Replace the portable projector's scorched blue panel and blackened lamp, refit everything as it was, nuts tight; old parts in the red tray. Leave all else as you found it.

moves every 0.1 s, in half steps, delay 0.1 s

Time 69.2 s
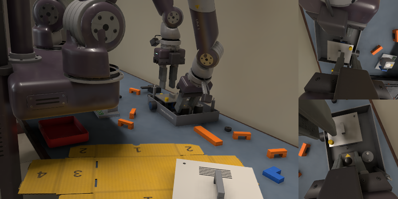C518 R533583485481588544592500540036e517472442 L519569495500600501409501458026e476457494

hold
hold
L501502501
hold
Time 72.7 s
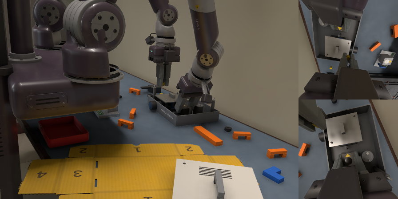C518 R533583485481588544592500540036e517472441 L514566501501600499409500458012e473454497

L442498583
L441516585
L446540576
L455560565
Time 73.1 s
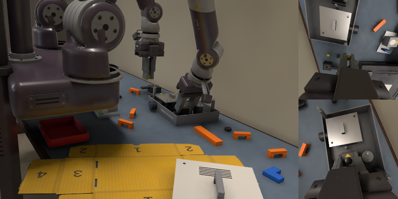C518 R533583485481588544592500540036e517472441 L501567518500600499409500458012e466451506

L468576544
L482584527
L492574514
L496558507
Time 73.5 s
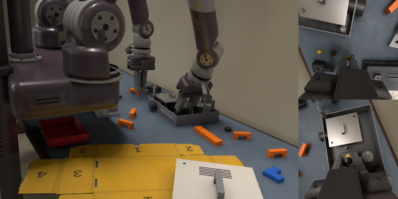C518 R533583485481588544592500540036e517472441 L495583526499600499409499458012e471460515

L500540503
L501526501
L501514501
hold
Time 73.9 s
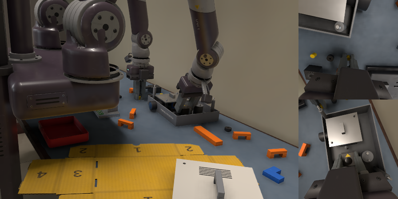C518 R533583485481588544592500540036e517472441 L495590527500600500409500459012e475466518

hold
L500510500500500500514
hold
hold
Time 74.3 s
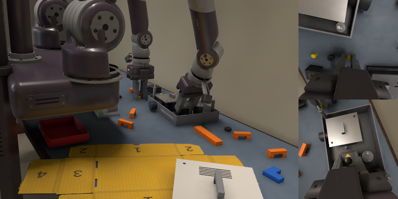C518 R533583485481588544592500540036e517472441 L495590527500600500409500458025e475466518

hold
L496500499
L497476497
L506444497
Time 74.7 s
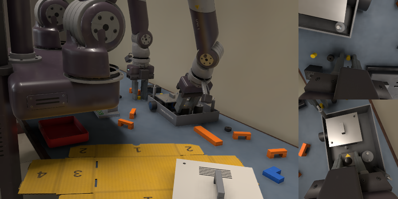C518 R533583485481588544592500540036e517472441 L495589527500600500409500458026e475466518

L517416488
L532408475
L553416462
L568436452
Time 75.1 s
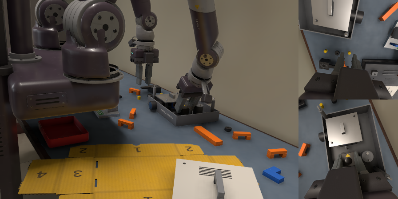C518 R533583485481588544592500540036e517472441 L500571523500600501409500458026e468455511

L582460443
L587486439
L584514439
L570534451497500500500
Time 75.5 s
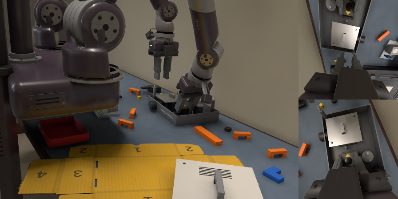C518 R533583485481588544592500540036e517472441 L517565510499600501409500459026e472453503

L543544469
L521540487
L510524496
hold
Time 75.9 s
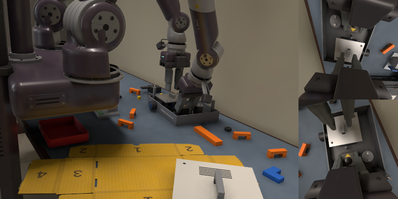C518 R533583485481588544592500540036e517472441 L525573504499600500409499459026e481461500

hold
hold
L500506500
L501512499
L501518499
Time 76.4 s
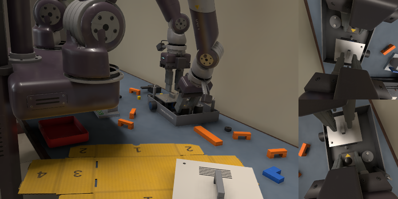C518 R533583485481588544592500540036e517472441 L525573504500600500409499458026e482462500

L501522501
L501520501
L501516501500500497500
hold
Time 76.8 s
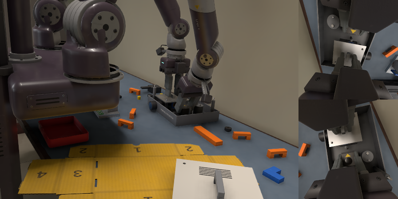C518 R533583485481588544592500540036e517472441 L525578504499600500409499458026e484465500

L500504503
hold
hold
L501500501499500501474
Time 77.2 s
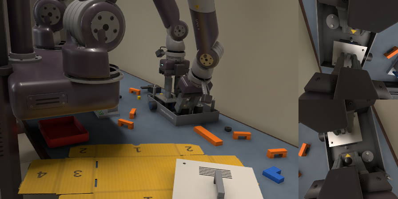C518 R533583485481588544592500540036e517472441 L525579504501600500409501459026e484465500

hold
hold
hold
R496524504 L501502501
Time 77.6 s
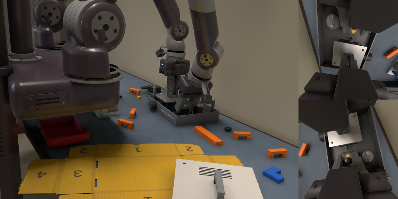C518 R533583485481588544592500540036e517472441 L525579504500600499409500458009e484465500

R496514501 L501512501
R497502500 L501520501
R497490500 L500526503
R497478500 L500528503
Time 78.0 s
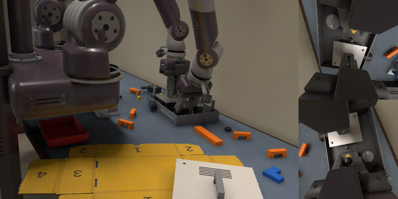C518 R533583485481588543592500540036e517472441 L525579504500600499409500459009e484465500

R499470501
R499468501
R501472501
R503480500
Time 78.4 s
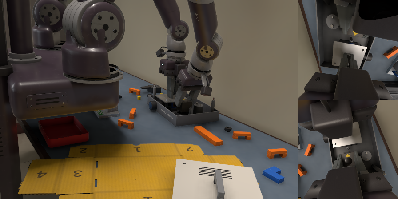C518 R533577485481588543592500540036e515467440 L525579504500600499409500459009e484465500

R501486501e500484500 L500516503e508516500
R503488503 L500506503
L500504503
hold
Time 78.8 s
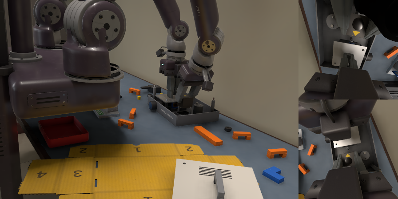C518 R533574485481588543592501540036e514464440 L525579504500600499409500459009e484465500

L500502500
hold
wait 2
R498474493500502500500 L501494501
R501452482500506500500 L500484500
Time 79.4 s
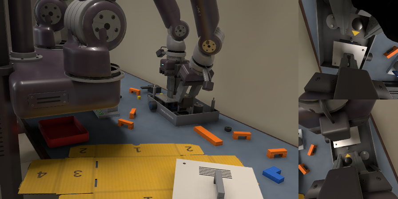C518 R533574485481588543592501540036e514464440 L525579504500600499409500459009e484465500

R508442457497518500500 L501462499501500499500
R513446435497528500500 L501446499
R514454422497532500500 L492434514
R515464420497532500500 L480432539
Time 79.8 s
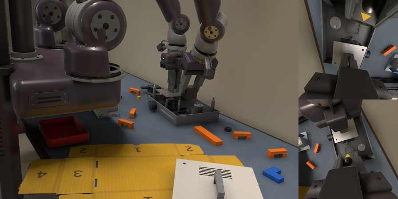C518 R535563476487589544596500528036e508455431 L525572504500600500409500459009e480461499

R515472420497532500500 L465452566
R515478420497534500500 L455476584
R517486419500534500500 L451494594
R515494420500532500500 L451504594
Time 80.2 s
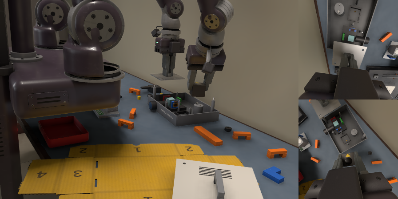C518 R539556459498589546600501504036e502448421 L519562516500600499409500459009e472453505

R513506435500526500500 L452510593
R509514453500520500500 L449514593
R504512476500510500500 L449518593
L451522594
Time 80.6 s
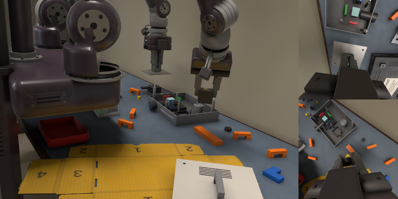C518 R542557445506588546599501484036e500448414 L509563536500600499409500459009e468454516

L451528591
R499498499 L452532590
L454538586
L458544581
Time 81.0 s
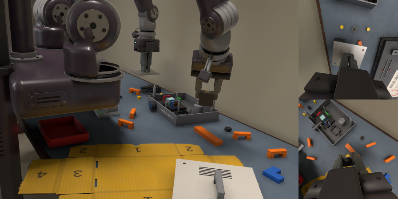C518 R542558444507588546599501483036e500449414 L499569556500600499409500459009e465458528

L465556569
L471564553
L484558529
L493550510
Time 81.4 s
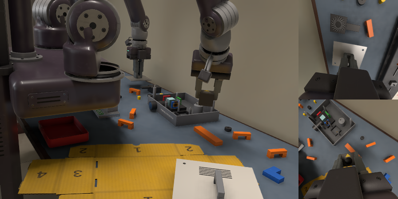C518 R542558444507588546599501483036e500449414 L491581571500600499409500459009e464468540

L497536500
L499522499
L499510499
hold
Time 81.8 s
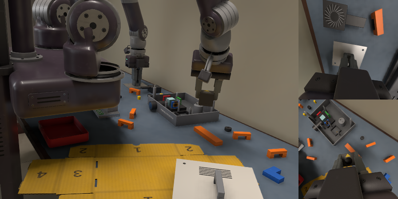C518 R542558444507588546599501483036e500448414 L491589572500600499409500459009e466473543

hold
L499508499500500500515
hold
hold
